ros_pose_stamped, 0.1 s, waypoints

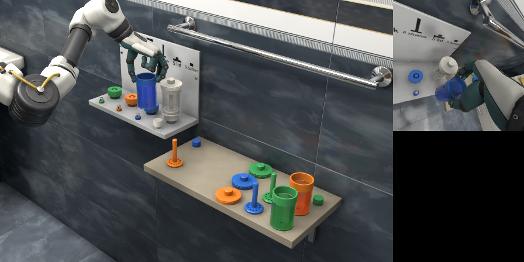R 450 -518 221, 0 -1 -100, 60 -80 1, 49, tips 15 15 124, 24 78 125, 6 79 125, -10 43 55, -22 42 50. Base. Camera -701 -1249 760, 79 39 -46, 45 -89 2
pose: {position: {x: 0.4505, y: -0.5185, z: 0.2205}, orientation: {x: 0.949, y: 0.316, z: 0.001, w: 0.004}}
gripper: {position: 0.0485}
thumb: {thumb_x: 0.0149, thumb_y: 0.0146, thumb_z: 0.1244}
index: {index_x: 0.0240, index_y: 0.0775, index_z: 0.1252}
middle: {middle_x: 0.0060, middle_y: 0.0787, middle_z: 0.1252}
ring: {ring_x: -0.0102, ring_y: 0.0432, ring_z: 0.0555}
little: {little_x: -0.0222, little_y: 0.0416, little_z: 0.0504}
base: {forward: 0.0000, left: 0.0000, turn_left: 0.000}

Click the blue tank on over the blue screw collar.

pose: {position: {x: 0.5195, y: -0.4782, z: 0.2044}, orientation: {x: 0.929, y: 0.369, z: 0.001, w: 0.003}}
gripper: {position: 0.0327}
thumb: {thumb_x: 0.0216, thumb_y: 0.0730, thumb_z: 0.0963}
index: {index_x: 0.0210, index_y: 0.0455, index_z: 0.1152}
middle: {middle_x: 0.0050, middle_y: 0.0487, middle_z: 0.1133}
ring: {ring_x: -0.0103, ring_y: 0.0429, ring_z: 0.0565}
little: {little_x: -0.0214, little_y: 0.0411, little_z: 0.0516}
base: {forward: -0.0001, left: -0.0004, turn_left: 0.000}
